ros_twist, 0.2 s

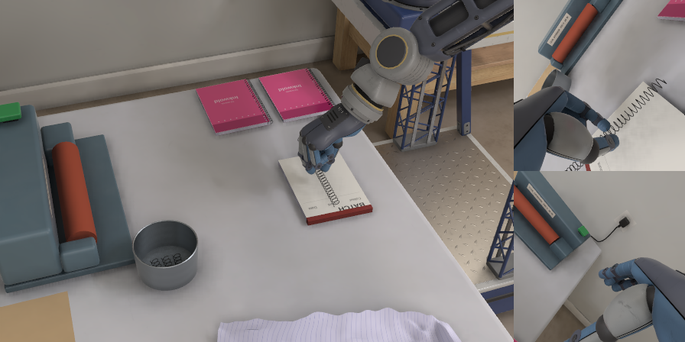R 639 123 271, 0 0 -100, 100 0 0, 81, tips 13 -10 103, 18 89 104, 3 90 105, -11 90 102. L 498 398 44, 2 0 -100, -100 0 -2, 1, tips 13 -30 104, 13 -49 104, 5 -38 53, -9 -36 47. Camera 847 1147 749, -24 -72 -66, -95 31 1

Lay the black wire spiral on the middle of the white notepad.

right_twist: {linear: {x: 0.000, y: 0.001, z: 0.000}, angular: {x: 0.00, y: 0.00, z: 0.00}}
right_gripper: {position: 0.081}
right_thumb: {thumb_x: 0.000, thumb_y: 0.000, thumb_z: 0.000}
right_index: {index_x: 0.000, index_y: 0.000, index_z: 0.000}
right_middle: {middle_x: 0.000, middle_y: 0.000, middle_z: 0.000}
right_ring: {ring_x: 0.000, ring_y: 0.000, ring_z: 0.000}
left_twist: {linear: {x: -0.031, y: 0.005, z: -0.071}, angular: {x: 0.00, y: 0.00, z: 0.00}}
left_gripper: {position: 0.000}
left_thumb: {thumb_x: 0.000, thumb_y: 0.000, thumb_z: 0.000}
left_index: {index_x: 0.000, index_y: 0.000, index_z: 0.000}
left_middle: {middle_x: 0.000, middle_y: 0.000, middle_z: 0.000}
left_ring: {ring_x: 0.000, ring_y: 0.000, ring_z: 0.000}
